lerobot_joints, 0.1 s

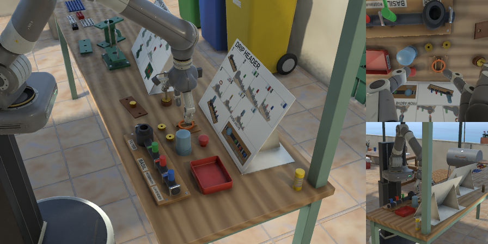R joints 12 30 7 94 -21 68 -128, 629 -61 127, -1 3 -100, -26 97 3, 81, tips 0 -53 176, 30 125 157, 0 51 178, -30 124 157. Torso joints 780. Base. Camera 584 -1206 942, 3 80 -60, 100 -5 -1
{"j1.pos": 12.5, "j2.pos": 29.5, "j3.pos": 7.4, "j4.pos": 93.6, "j5.pos": -21.2, "j6.pos": 67.7, "j7.pos": -128.1, "grip.pos": 54, "thumb_x.pos": 0.0, "thumb_y.pos": -53.4, "thumb_z.pos": 176.1, "index_x.pos": 30.3, "index_y.pos": 124.7, "index_z.pos": 156.9, "middle_x.pos": 0.0, "middle_y.pos": 51.4, "middle_z.pos": 178.4, "ring_x.pos": -30.3, "ring_y.pos": 124.4, "ring_z.pos": 156.9, "t1.pos": 780.3, "forward.pos": 0.0, "left.pos": 0.0, "turn_left.pos": 0.0}

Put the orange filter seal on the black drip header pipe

{"j1.pos": 8.9, "j2.pos": 30.9, "j3.pos": 9.1, "j4.pos": 93.2, "j5.pos": -22.0, "j6.pos": 66.4, "j7.pos": -126.2, "grip.pos": 54, "thumb_x.pos": 0.0, "thumb_y.pos": -53.9, "thumb_z.pos": 176.1, "index_x.pos": 30.3, "index_y.pos": 125.2, "index_z.pos": 157.0, "middle_x.pos": 0.0, "middle_y.pos": 51.3, "middle_z.pos": 178.5, "ring_x.pos": -30.3, "ring_y.pos": 124.3, "ring_z.pos": 157.4, "t1.pos": 780.2, "forward.pos": 0.0, "left.pos": 0.0, "turn_left.pos": 0.0}
